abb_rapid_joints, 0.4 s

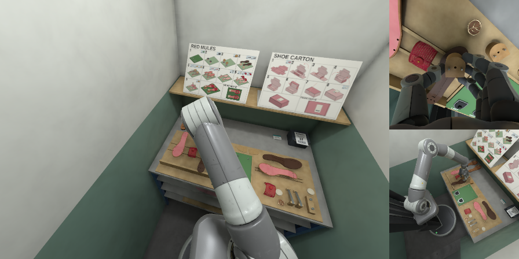R joints -39 56 -30 90 22 51 47, 640 182 886, 1 0 -100, 38 -92 1, 40, tips 0 -30 175, 30 26 178, 0 32 179, -30 21 176. Torso joints 842. Base. Camera 19 168 1711, 67 10 -73, 15 -99 0
MoveAbsJ [-38.7,55.5,-30.2,89.7,22.3,51.3,47.4], vmax, fine, tool0;
g_MoveTo 39.5;
Set_thumb [0.0,-30.3,175.2];
Set_index [30.3,25.9,177.6];
Set_middle [0.0,32.5,178.6];
Set_ring [-30.3,21.1,175.9];
Set_torso [841.9];
Set_base [0.0,0.0,0.0];

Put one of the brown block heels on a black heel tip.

MoveAbsJ [-32.3,48.0,-21.1,100.2,15.8,42.1,19.8], vmax, fine, tool0;
g_MoveTo 24.7;
Set_thumb [0.0,-17.6,171.3];
Set_index [30.3,19.1,175.8];
Set_middle [0.0,18.6,175.5];
Set_ring [-30.3,21.2,176.2];
